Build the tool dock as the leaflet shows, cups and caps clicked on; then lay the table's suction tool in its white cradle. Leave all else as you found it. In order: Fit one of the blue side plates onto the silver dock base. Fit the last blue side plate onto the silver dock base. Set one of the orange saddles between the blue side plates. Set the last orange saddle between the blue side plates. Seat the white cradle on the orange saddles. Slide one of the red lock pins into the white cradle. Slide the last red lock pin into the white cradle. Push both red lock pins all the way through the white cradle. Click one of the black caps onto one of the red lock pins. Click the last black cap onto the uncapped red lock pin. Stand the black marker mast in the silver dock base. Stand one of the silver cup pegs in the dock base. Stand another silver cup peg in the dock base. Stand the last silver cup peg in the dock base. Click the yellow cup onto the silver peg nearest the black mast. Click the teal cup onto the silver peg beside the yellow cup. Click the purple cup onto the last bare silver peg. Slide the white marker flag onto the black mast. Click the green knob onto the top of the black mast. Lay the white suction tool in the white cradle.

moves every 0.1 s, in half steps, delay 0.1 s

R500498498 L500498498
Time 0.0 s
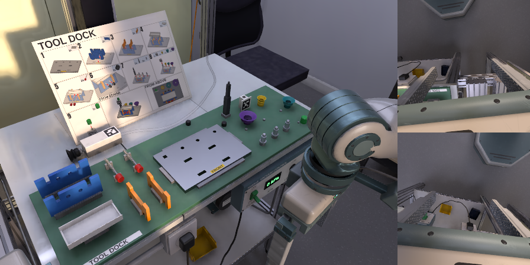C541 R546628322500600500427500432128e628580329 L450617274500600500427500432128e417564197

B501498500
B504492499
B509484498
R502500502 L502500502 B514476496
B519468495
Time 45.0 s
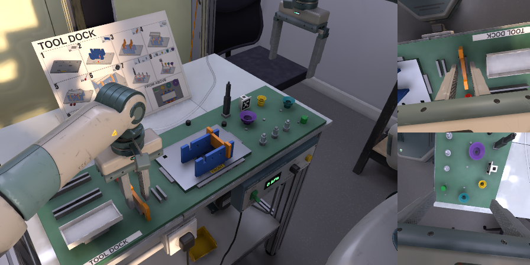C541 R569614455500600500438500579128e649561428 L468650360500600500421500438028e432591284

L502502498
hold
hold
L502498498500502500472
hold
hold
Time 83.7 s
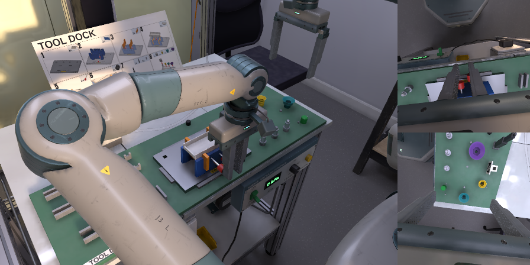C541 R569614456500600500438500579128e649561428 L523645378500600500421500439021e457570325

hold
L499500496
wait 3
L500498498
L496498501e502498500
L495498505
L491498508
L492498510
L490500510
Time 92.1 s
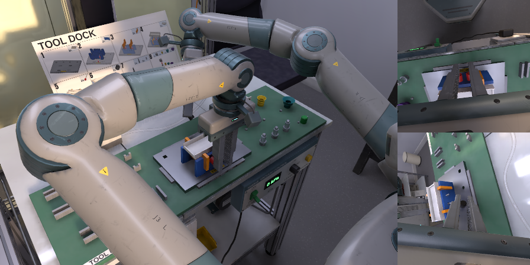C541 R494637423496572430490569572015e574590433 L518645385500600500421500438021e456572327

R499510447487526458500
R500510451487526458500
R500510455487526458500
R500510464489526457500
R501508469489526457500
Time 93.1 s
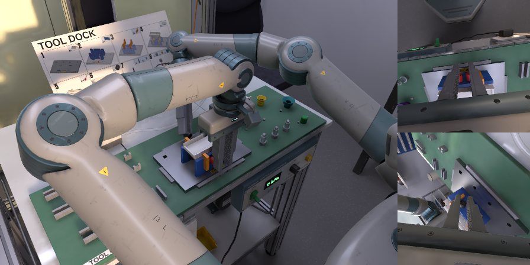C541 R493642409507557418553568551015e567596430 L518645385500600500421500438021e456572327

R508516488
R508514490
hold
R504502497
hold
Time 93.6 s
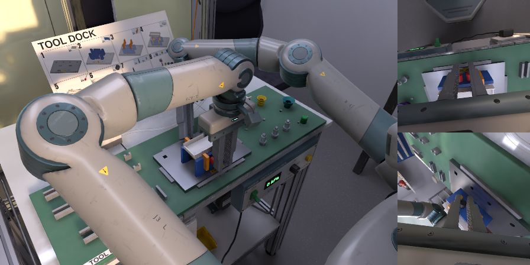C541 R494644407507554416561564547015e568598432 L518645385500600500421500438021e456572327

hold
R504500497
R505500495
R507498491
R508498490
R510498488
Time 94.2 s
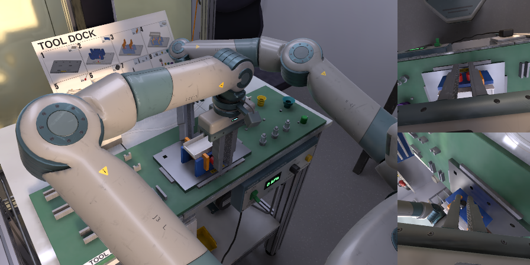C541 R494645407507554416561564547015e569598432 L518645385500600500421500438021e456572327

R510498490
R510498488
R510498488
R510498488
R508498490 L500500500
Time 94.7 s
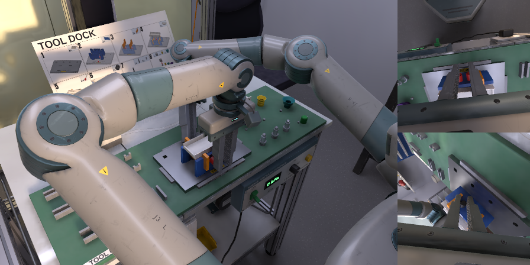C541 R496644405507554416560564547015e571596433 L518645385500600500421500438021e456572327

R507498493 L498500502
R507498493 L497500505
R508498490 L495498507
R510498488 L493498509
R510498486500498498500 L492498510
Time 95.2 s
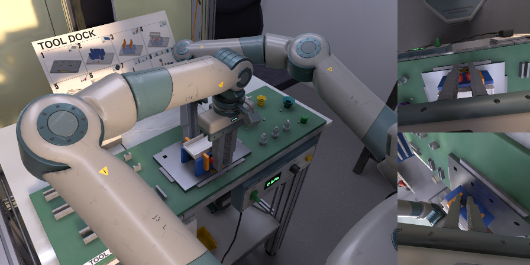C541 R497644404506555417561564547015e573595434 L518645385501600499421500438021e456573327

R511498484 L490500512
R511500482
hold
hold
hold
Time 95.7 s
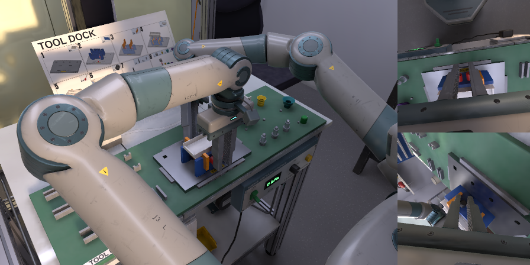C541 R497644404506556417561564547015e574594434 L517645385501600498421500438021e456573327

hold
R506500489 L495500507
R503500493498496498510 L498500502
R501500494498496498505 L502500498
R497494496 L503500495e502494498
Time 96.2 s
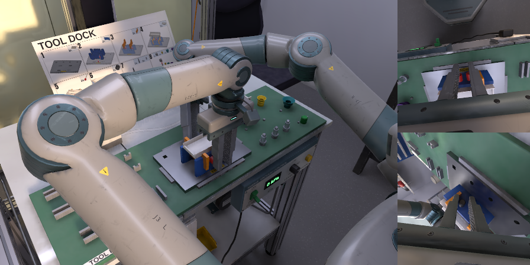C541 R498645404507555417561564547024e574594434 L517645385501600499421500438021e456573327

R498486511
R496474525500500502500
R499470529510498510500
R502470524520494521504
R507472517528492532500e536444498
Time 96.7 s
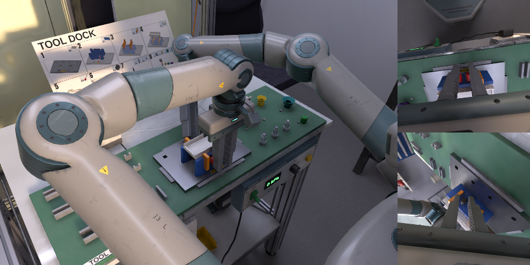C541 R497641407506557418559564549020e572595434 L518645385500600500421500438021e456572327

R511474516530492535500e551436499
R518478521533492537500e563434503
R523482528533492537500e574438505
R530484535535490539500
R537486540535490539500
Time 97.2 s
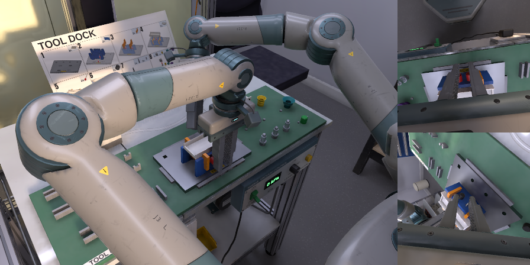C541 R499637412495573432540564566024e583582434 L518645385500600500421500438021e456572326

R544488545535490539500
R549490548533492539500
R551492550533492537500
R549496550533492537500
R549498550535490537500
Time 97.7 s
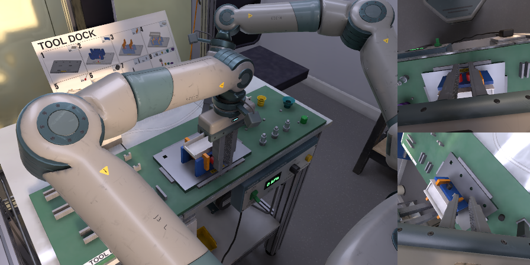C541 R508636421478584450520554582024e604573436 L518645385500600500421500438021e456572326

R547500549535490539500
R542502545533490539500e609498509
R538506542533492539500e605504506
R533510537533492537500
R528514532533492537500
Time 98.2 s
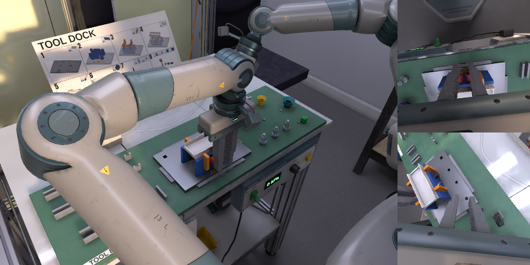C541 R517637431459585468502537593024e627571438 L518645385500600500421500438021e456572326

R523518526533492537500
R516522524535492537500
R509524517532492535500
R504524511530492533500
R501522506526492530500
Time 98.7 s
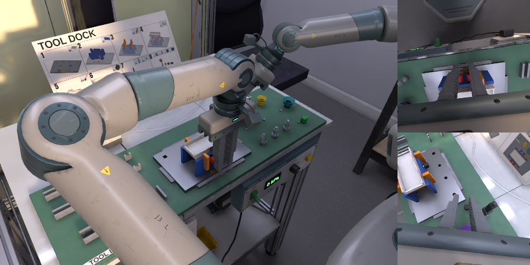C541 R520641436440578484491513599024e644575439 L518645385500600500421500438021e456572326

R500520502523494525500e535538512
R500522500515496516500e521534515
R500522498e508526513
R500516498e499516508
Re497508505
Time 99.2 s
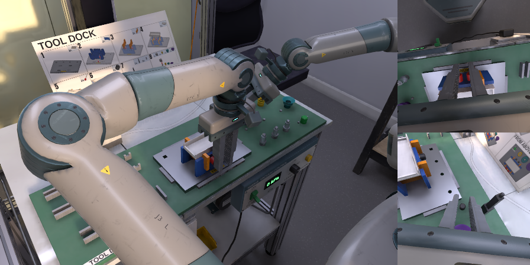C541 R521646437430571491487500599024e651581441 L518645385500600500421500438021e456572326

hold
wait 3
R497500496
hold
hold
hold
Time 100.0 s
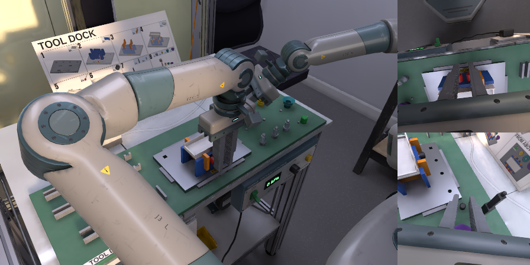C541 R520647437430571491487500599024e651582441 L518645385500600500421500438021e456572327

hold
R500510498
R500522498
R498528498
R498524498
R500516498
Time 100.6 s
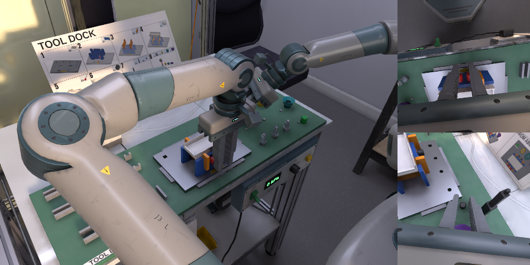C541 R520649437430571491487500599024e650582442 L518645385500600500421500438021e456572327

hold
hold
hold
R499498496500500502476
hold
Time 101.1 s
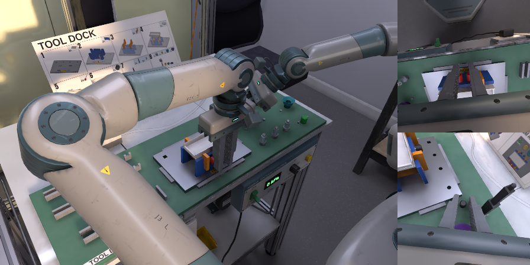C541 R520652437430571491487500599024e650583442 L518645385500600500421500438021e456572327

hold
hold
R500494498
R500478498
R498458498500500498500
R493442493497500494500
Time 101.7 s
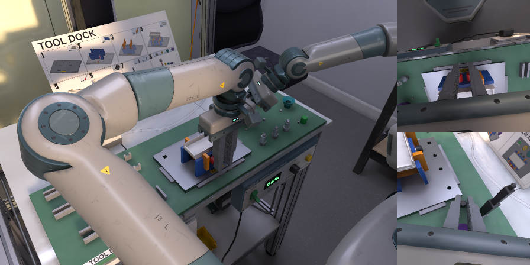C541 R520651437430570491487500599015e650583442 L518645385500600500421500438021e456572327

R487438486492502489500e474470490
R482448481482504481500e454466492
R482466477475506472500e436468495
R481478473470508467500e423476499
R478486469470508465500
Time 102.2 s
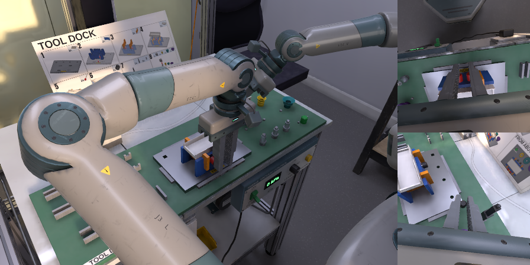C541 R518641435436576486489509599015e645578440 L518645385500600500421500438021e456572327

R476488468470508465500
R471490464470508465500
R467490463467508463500
R465492459467508463500
R460494458467508463500
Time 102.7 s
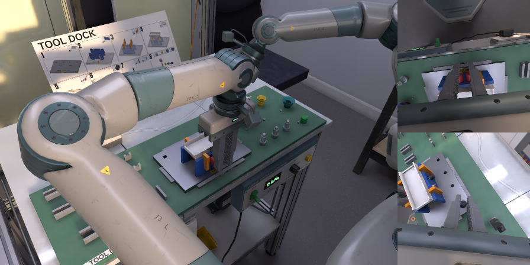C541 R513639430454584472499531595015e628574440 L518645385500600500421500438021e456572327

R460496454468508465500
R460498456470508465500
R462498458470508465500e388514485
R467500461467508463500
R469500463467508463500
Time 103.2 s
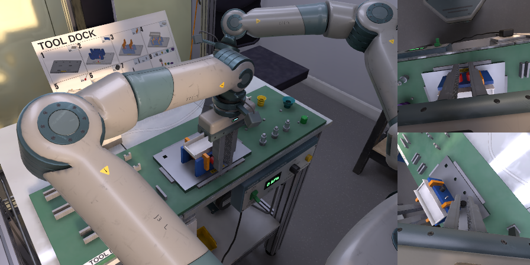C541 R505639422474585455515550585015e607575439 L518645385500600500421500438021e456572327

R474502468467508463500
R478504469468508465500
R483506474468510465500 L502498498
R488508476468510465500
R493508481469508463500
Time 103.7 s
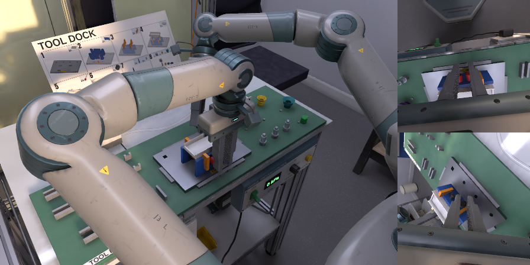C541 R500640416491577437534562571015e589582436 L518645385500600500421500438021e456572327

R497506484469508463500
R500506486470508465500
R502506487470508469500
R505508491475506474500
R505510491480504479500
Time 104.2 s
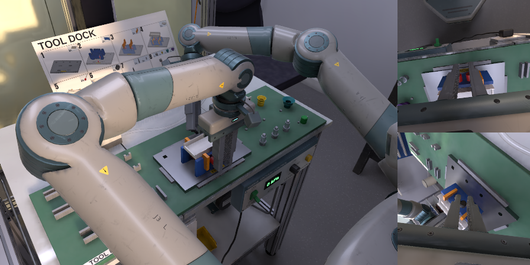C541 R498641413503562422553565554015e576593435 L518645385500600500421500438021e456572326

R507514491487502486500e475532496
R508518490e487518498
hold
R505506493
hold
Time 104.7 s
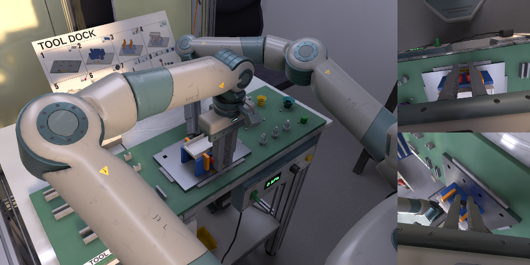C541 R499644412508554416560564547015e573598435 L518645385500600500421500438021e456572326

R502500498
hold
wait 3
R504498499
hold
hold
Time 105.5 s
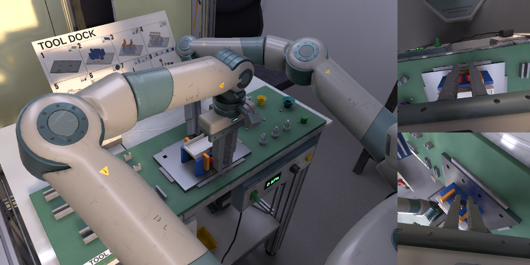C541 R500645412508554416560564547015e573598435 L518645385500600500421500438021e456572326

hold
R502498498
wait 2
R503498495
R505498493
R508498490
R508498488
R510498488
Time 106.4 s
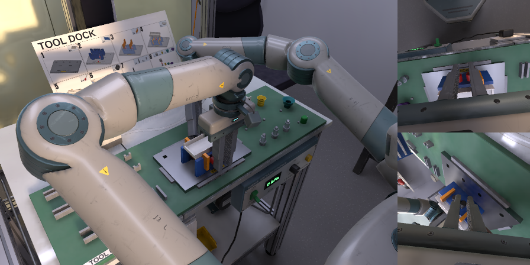C541 R500644411508554416560564547015e574598436 L518645385500600500421500438021e456572326

R510498490
R510498490
R508498490
R508498488 L500498500
R508498488 L498498502
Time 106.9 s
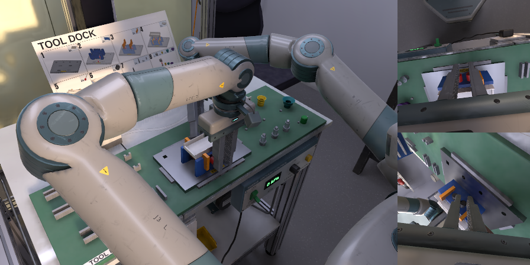C541 R502644409508554416560564547015e576596436 L518645385500600500421500438021e456572326

R508498490
R507498491 L497498505
R508498488 L495498507
R510500486 L493498509
L492498510
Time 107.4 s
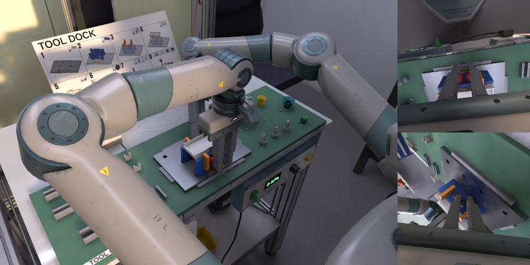C541 R502644408507555417560564547015e578595437 L518645385501600499421500439021e456572327

R511500484 L490498512
R511498482
hold
hold
R502498498498498498500 L500498500502498502500
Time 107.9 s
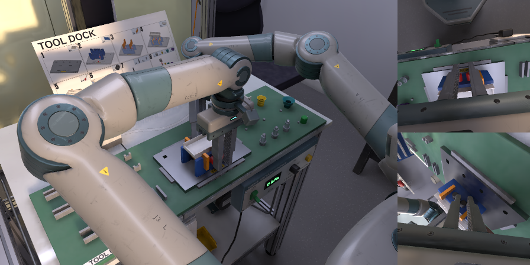C541 R503644408506556417560564547015e579595437 L518645385501600498420500439021e456573327

hold
hold
L502500498
R502498498
hold
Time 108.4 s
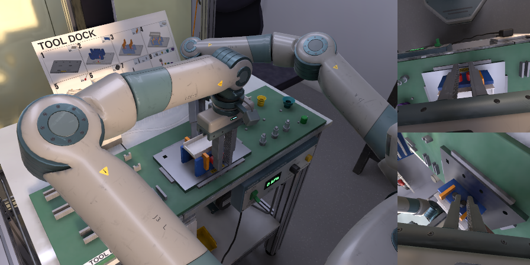C541 R503644408507555417561564547015e578595437 L518645385501600499421500439021e456573327

hold
hold
R501498496500498498500 L502498498502500502500
R501500496500498498510
R501500496500500500505 L504498497
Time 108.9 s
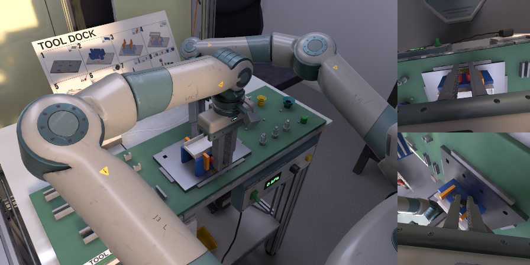C541 R502644408507554416561564547016e578596437 L518645385500600500421500439021e456573327

R502498502500500500500 L503496495
R503488516 L512486488500498500500
R501474528502500500500 L517470479500496500500
R502464532514504500500 L508456478500482500500
R505458528528508499512 L493448481500468500500
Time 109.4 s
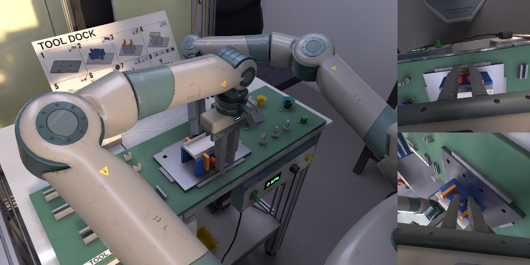C541 R502643411507555417561564547020e577596437 L519643383500600500422500438021e457571326

R511452529540510497500 L469446483500458500500e496470456
R521450537546512498500 L444448481500452500500e486476444
R531446551550514497500 L417454476500450500500e474486429
R540444564550514497500 L398462471500448500500e464498421
R548444575550514497500 L389468471500448500500e462504419
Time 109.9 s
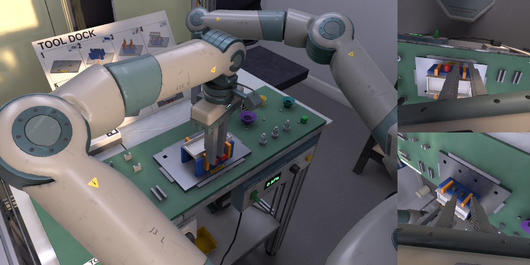C541 R505633418503575434566548558032e583581433 L510633380500600500443500418021e455566317

R553446580550512497500 L389474471500448500500e465508425
R556448586550512497500e556440482 L391476470500448500500e468510431
R560448587550512497500 L394478472500448502500e472510434
R558448589548514498500 L394478472500448502500e475510439
R558452587548514498500e551454481 L394478472498448502500e478510443
